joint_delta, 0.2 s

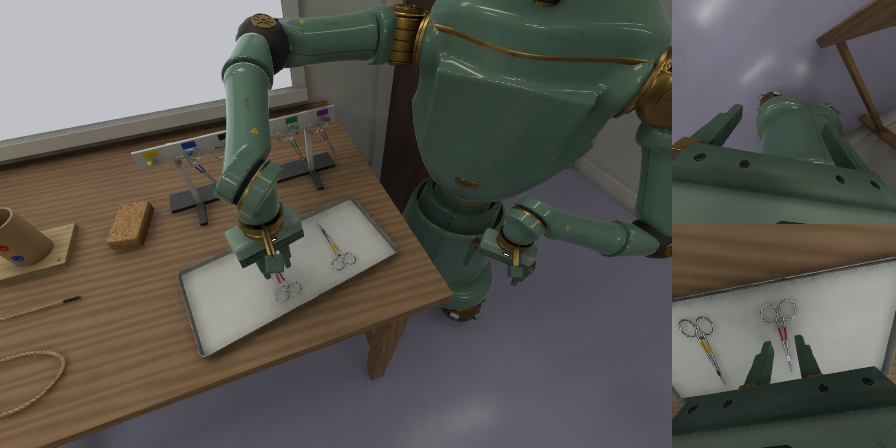R joints 118 35 -112 77 -105 91 -53, 633 -242 822, 2 0 -100, 91 -42 1, 30. L joints 19 33 -54 133 71 -134 114, 285 139 616, 0 0 -100, 0 -100 0, 110. Torso joints 172. Camera 819 6 1299, -53 -33 -78, -51 86 -2

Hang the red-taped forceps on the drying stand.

R487496498493496493509500
